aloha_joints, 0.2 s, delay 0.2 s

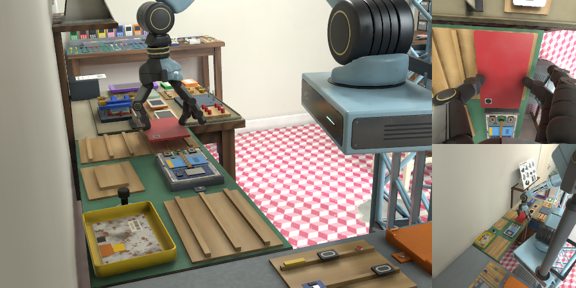R joints 80 50 62 122 -63 51 -172, 517 -284 60, -1 -1 -100, -97 -24 2, 77, tips 0 -52 175, 30 96 175, 0 49 178, -30 99 175. Torso joints 477. Base. Camera 428 1025 442, -4 -94 -33, -100 5 -4
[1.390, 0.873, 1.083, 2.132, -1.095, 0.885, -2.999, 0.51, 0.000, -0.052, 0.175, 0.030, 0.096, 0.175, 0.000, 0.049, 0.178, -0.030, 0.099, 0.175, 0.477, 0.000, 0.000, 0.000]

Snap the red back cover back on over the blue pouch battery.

[1.394, 0.871, 1.092, 2.133, -1.090, 0.891, -2.997, 0.41, 0.000, -0.013, 0.166, 0.030, 0.094, 0.176, 0.000, -0.009, 0.157, -0.030, 0.097, 0.176, 0.477, 0.000, 0.000, 0.000]
